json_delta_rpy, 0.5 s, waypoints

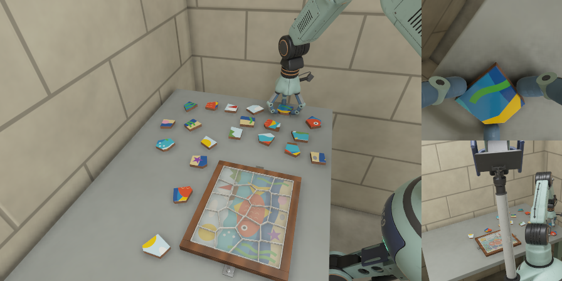R 362 -421 8, 1 -6 -100, -16 99 -6, 56, tips 0 -36 139, 31 18 138, -31 18 138. Base. Camera 315 467 580, 29 -71 -64, -94 -33 -5

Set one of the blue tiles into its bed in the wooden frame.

{"arm": {"position": {"x": -0.3, "y": 0.2, "z": -2.5}, "grip": 0.25, "thumb": {"thumb_x": 0.0, "thumb_y": 9.0, "thumb_z": -2.4}, "index": {"index_x": -12.2, "index_y": -6.8, "index_z": -4.9}, "middle": {"middle_x": 12.2, "middle_y": -6.8, "middle_z": -4.9}}, "base": {"forward": 0.0, "left": -0.1, "turn_left": 0.0}}
